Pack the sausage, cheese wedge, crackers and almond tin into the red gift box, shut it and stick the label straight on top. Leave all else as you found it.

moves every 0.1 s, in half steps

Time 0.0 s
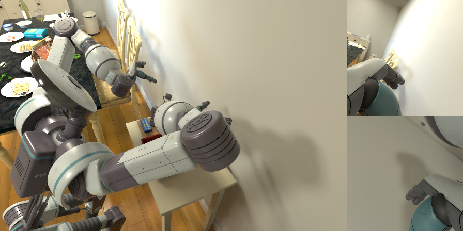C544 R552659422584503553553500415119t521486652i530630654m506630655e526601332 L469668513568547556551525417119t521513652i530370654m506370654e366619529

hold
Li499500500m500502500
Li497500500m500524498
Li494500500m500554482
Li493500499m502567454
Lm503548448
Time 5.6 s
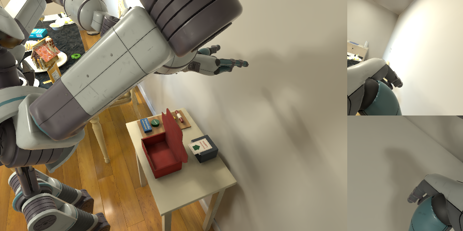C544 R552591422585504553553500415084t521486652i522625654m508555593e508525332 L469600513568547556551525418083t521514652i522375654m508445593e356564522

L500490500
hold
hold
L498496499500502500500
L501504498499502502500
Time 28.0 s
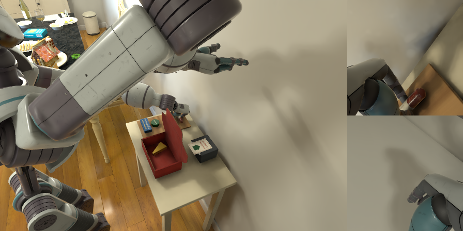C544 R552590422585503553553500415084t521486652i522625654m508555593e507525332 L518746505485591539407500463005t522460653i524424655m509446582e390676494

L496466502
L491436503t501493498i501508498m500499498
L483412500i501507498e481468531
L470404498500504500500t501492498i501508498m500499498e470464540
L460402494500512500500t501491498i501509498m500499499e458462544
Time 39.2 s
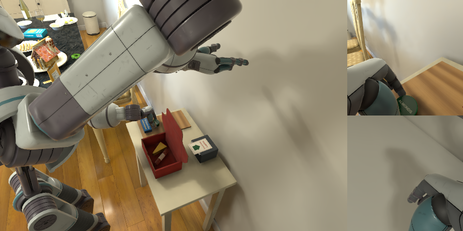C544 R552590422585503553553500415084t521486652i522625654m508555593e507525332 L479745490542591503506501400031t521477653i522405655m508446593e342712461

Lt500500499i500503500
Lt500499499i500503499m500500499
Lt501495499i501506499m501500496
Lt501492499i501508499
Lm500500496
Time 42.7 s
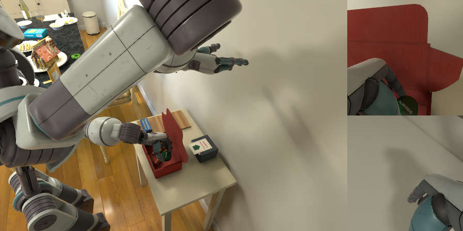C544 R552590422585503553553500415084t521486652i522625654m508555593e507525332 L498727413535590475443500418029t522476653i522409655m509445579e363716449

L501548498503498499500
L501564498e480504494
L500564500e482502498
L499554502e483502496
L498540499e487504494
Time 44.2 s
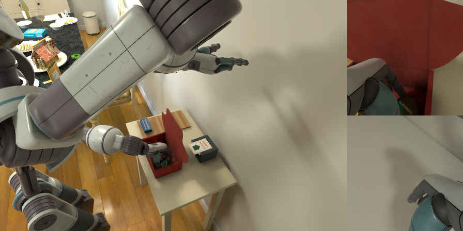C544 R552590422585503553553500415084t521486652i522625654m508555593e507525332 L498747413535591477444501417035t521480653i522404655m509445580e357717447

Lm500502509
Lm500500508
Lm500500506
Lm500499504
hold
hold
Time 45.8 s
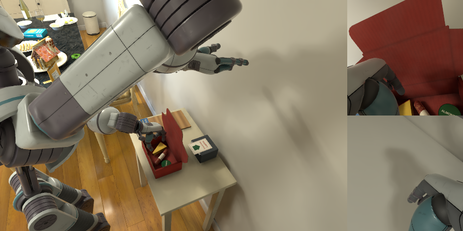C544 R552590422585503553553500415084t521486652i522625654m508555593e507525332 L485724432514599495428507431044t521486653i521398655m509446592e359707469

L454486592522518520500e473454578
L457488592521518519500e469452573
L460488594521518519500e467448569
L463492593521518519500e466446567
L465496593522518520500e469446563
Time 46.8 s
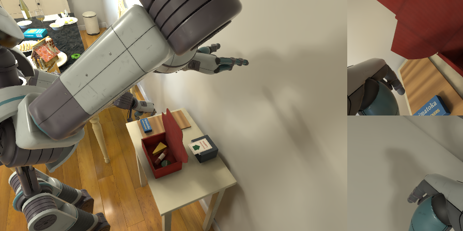C544 R552590422585503553553500415084t521486652i522625654m508555593e507525332 L465722480486592537408501462044t521486653i521398655m509446592e344681501

L495512525
L499504509502502501500
hold
hold
L501534498
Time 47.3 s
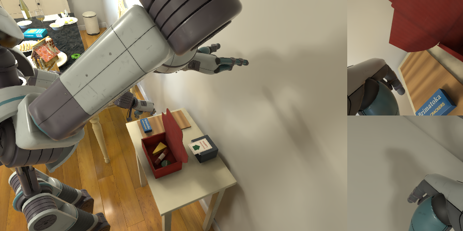C544 R552590422585503553553500415084t521486652i522625654m508555593e507525332 L464724484485591539407500464044t521486653i521398655m509446592e343680502

L501566496e493516485
L499580494500502500500e491518484
L501568498
L500558500
L500546500
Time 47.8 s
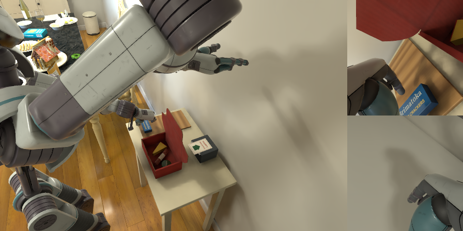C544 R552590422585503553553500415084t521486652i522625654m508555593e507525332 L465742483485591540407500464044t521486653i521398655m509446592e341685498

L498528499
L498512499
hold
hold
Lt500498500i500501500
Lt500494500i500505500
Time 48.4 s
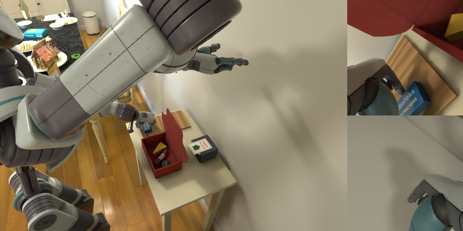C544 R552590422585503553553500415084t521486652i522625654m508555593e507525332 L465745483485591540406500465043t521485653i521398655m509446592e341686497

Lt500491500i500508500
Lt500489500i500510500
Lt500490500i501511500
Lt500490500i501511500
Lt500502500i500501500
Lt500499499i500504499
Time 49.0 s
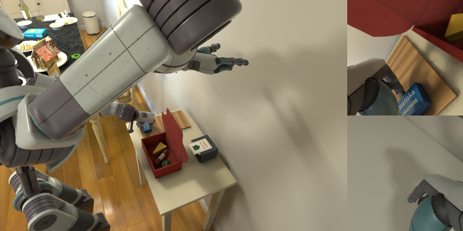C544 R552590422585503553553500415084t521486652i522625654m508555593e507525332 L465745483485591540406500465026t521474654i522410655m509446592e341686497

L500502500t501495498i501507498m500500496
Lt501491498i501508498
Lm500500496
Lt501490499i501508499m500500496
Lm500500496
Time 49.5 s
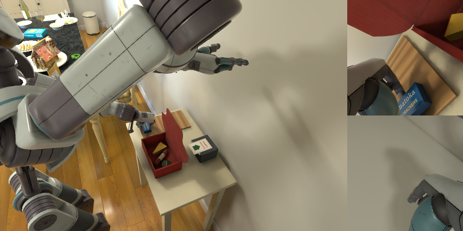C544 R552590422585503553553500415084t521486652i522625654m508555593e507525332 L465746483485591540406500465025t522474653i522411654m509445587e341686497

Lm500500496
Li501509499m500500496
L500496500
L502476497m500500496
L505452489e512488511
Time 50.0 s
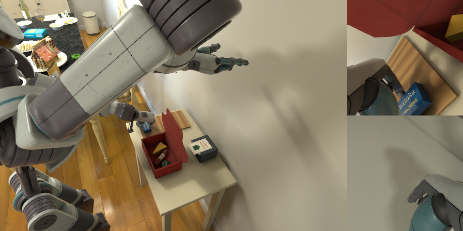C544 R552590422585503553553500415084t521486652i522625654m508555593e507525332 L465744483485591539406500465025t522473653i522411655m509445581e341686497

L511434466500504500500e525488510
L520428443500508500500m500499498e538496504
L527436422499512502500
L533446413501512503500
L538456410502510501500
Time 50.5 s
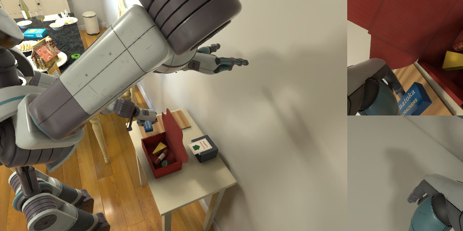C544 R552590422585503553553500415084t521486652i522625654m508555593e507525332 L470727467488591541404500472025t522473653i522411655m509444578e352686496

L540466406500510500500e575518472
L543474406500510500500e579516469
L545480407500510500500e579518462
L546490405499510502500e578520454
L548496405499512502500e577518451
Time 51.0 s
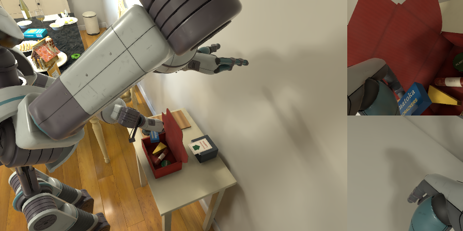C544 R552590422585503553553500415084t521486652i522625654m508555593e507525332 L482720441492591542402500481025t522473653i522411655m509444578e373691487

L552506407500512500500e571516449
L549520410500512500500e562518448
L544530426498510499500e546516454
L531536444498506499500e530514463
L516524472
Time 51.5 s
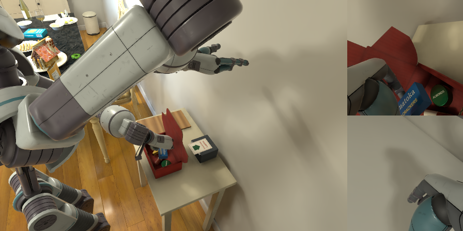C544 R552590421585503553553500415084t521486652i522625654m508555593e507525332 L493725421495591542400499490025t522473653i522411655m509444578e388695474

L504508491
hold
hold
hold
hold
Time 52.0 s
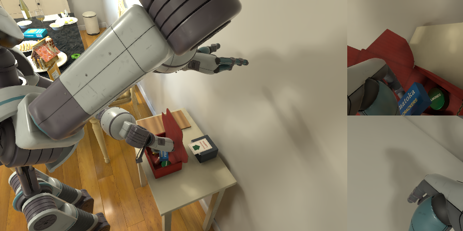C544 R552590422585503553553500415084t521486652i522625654m508555593e507525332 L495727419496591542400500491025t522473653i522411655m509444578e388696473

L500524500501502498500
L499550502
L496556502
L500546500
L500536500
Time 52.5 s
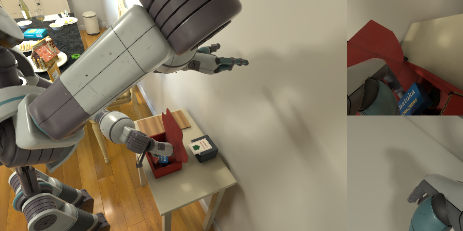C544 R552590422585503553553500415084t521486652i522625654m508555593e507525332 L495737419497590542400500491025t522473653i522411655m509444578e385699471

L498528499t501494499i501507499e494502501
L500516500t500498500i500502500
Lt500501500i500499500
hold
L498500499t500501500i500499500
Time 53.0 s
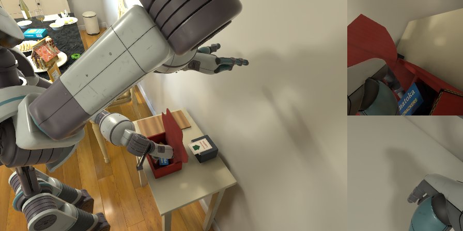C544 R552590422585503553553500415084t521486652i522625654m508555593e507525332 L495741419497591542400501491028t522475653i522409655m509444578e384699471

hold
Lt500503500i500497500
Lt500506500i500494500m500501504
Lt500505500m500502508
Lt500502500i500498500m500501511
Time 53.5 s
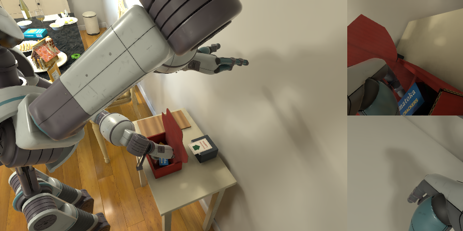C544 R552590422585503553553500415084t521486652i522625654m508555593e507525332 L494741419497591542400501491035t522480653i522404655m509446582e384699471

Lm500501509
Lm500499506
Lm500499503
Lm500499502
hold
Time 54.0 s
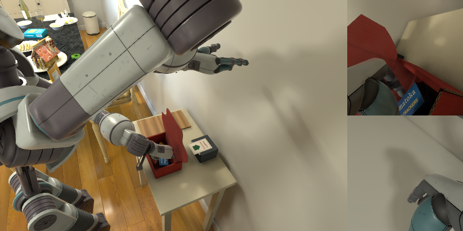C544 R552590422585503553553500415084t521486652i522625654m508555593e507525332 L494741419497591542400501491035t522480653i522404655m509445592e384699471

L500496500
L500478500
L500458500t500498500i500503500
L500444500t500495500i500506500
L500436500498498499500t500491500i501509500e515486510
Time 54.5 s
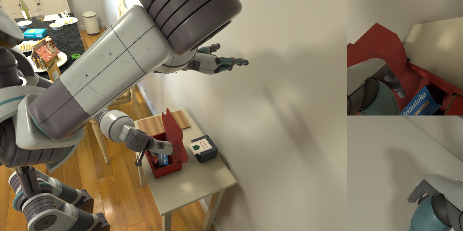C544 R552590422585503553553500415084t521486652i522625654m508555593e507525332 L494732419497591542400501491030t522477653i522408655m509445593e385698472

L497428501498498496500t500489500e514484512
L496424502496496495500t500491500i501506500e512486511
L493424503493496493500t499497500i500505500e508490510
L493422503492494490500t500501500i500502500e506492509
L492422504492492490500t500497499i500505499m500500499e504492508
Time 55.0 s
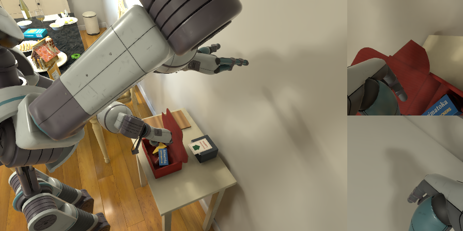C544 R552590422585503553553500415084t521486652i522625654m508555593e507525332 L493711419502593537401508487018t521469653i523416655m509445592e388695475

L494422505491494489500t500499500i500502500m500500501e505492506
L496424509491494489500t500498500i500503500m499500500e504492508
L496426509491492489500t500496499i501505499m500500499e508494506
L499424512492492487500t500499500i500499500m500500501e509490504
L503424514490492486500m500500501e509492504
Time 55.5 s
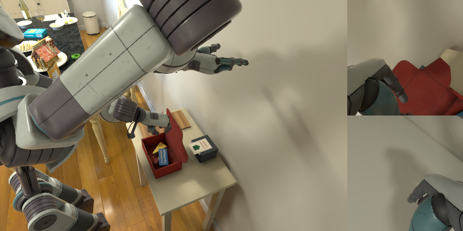C544 R552590422585503553553500415084t521486652i522625654m508555593e507525332 L492690421511595528404518480012t522465653i523420654m509445593e389692477

L508424517489492485500e510492507
L512430521487490484500e509492504
L521436526488490482500
L528446529488490482500
L534462528487490484500
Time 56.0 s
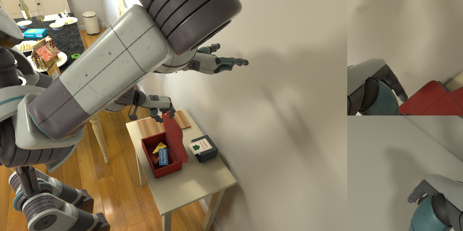C544 R552590422585503553553500415084t521486652i522625654m508555593e507525332 L498673428524595518409529469014t522466653i523418655m508445593e391691478

L538472529489492485500
L541486528492494487500
L539496524495496489500
L524500514e501498503
Le501496506
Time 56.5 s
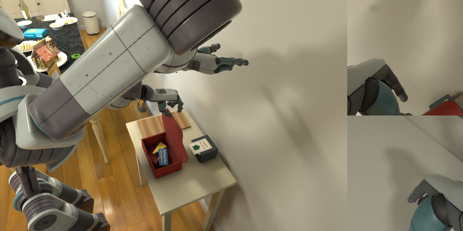C544 R552590422585503553553500415084t521486652i522625654m508555593e507525332 L507670433531594513413534463014t522466653i523418655m508445593e391691478

hold
hold
Rt500501500i499498500 L500530500500498500500
Rt500505501i499494500 L500558500t500498500i500502500
Rt500508501i500492500 L498566499t500495500i501505500
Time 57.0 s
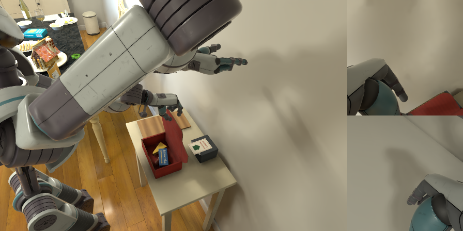C544 R552590422585503553553500415076t522489653i521617656m508555593e507525332 L507678433531594514414534462013t522465653i523419655m508445593e388693477

Rt500510501i500494499 L498552499e467514499
Rt500510500i500495498 L498530499t500496500i501505500e479506502
Rt500510500i500494499 L500510500t500496500i500505500
Rt500511500i500492500 Lt500496500i500505500
Rt500511500i500491500 Lt499496500i500505500
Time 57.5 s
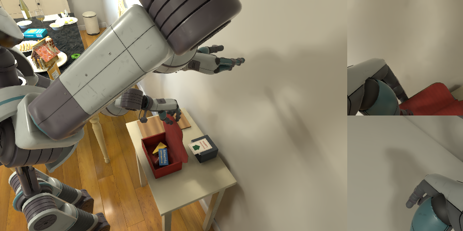C544 R552590422585503553553500415055t522506653i522607655m508555593e507525332 L507683433531594514414534462002t522458653i524427655m508445593e384695476

Rt500511500i500490500 Lt500496500i501505500
Rt500511500i500489500 Lt500496500i501505500
Rt499511500i500489500 Lt500496500i501505500
Rt500510500i501489500 L498500499499500497500t500496500i501505500
Rt500509500i500495500 L492502497506500485500t500495500i500503500
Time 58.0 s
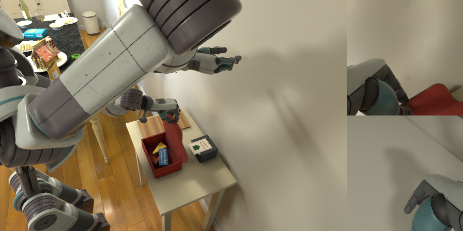C544 R552590422585503553553500415030t521522653i522591655m508555593e507525332 L507683433533593514415536462000t522454654i525432656m508445593e383695476

Rt500498500 L485504494512500472500t500498499i500504499m500500499
Rt500502499i500495499m500500499 L480508491515500467500t501493498i501509497m500500497
Rt500499500i500498500m500499500 L478508490515500467500t501490496i502513495m500501496
Rt500504500 L477510491514502466500t501488496m500500496e429522497
Rt500504500m500500501 L480512491515502464500m500500496e429520495
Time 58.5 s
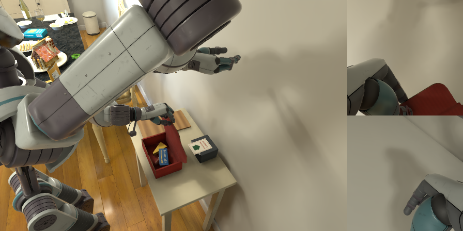C544 R552590422585503553553500415026t521525653i522588655m508554593e507525332 L502684431558577525429564469000t521453653i525433655m508446589e367702475

Ri500496500m500500499 L481514492517500465500m500500496e430520489
Rt500500501i500499500m500501500 L481514492515500464500m500500496
Rt500500501i500499500 L481516492515502464500
Rt500501500i500502500m500500501 L483520493517502465500t502490497m500500496
L486522493517500465500e450516480
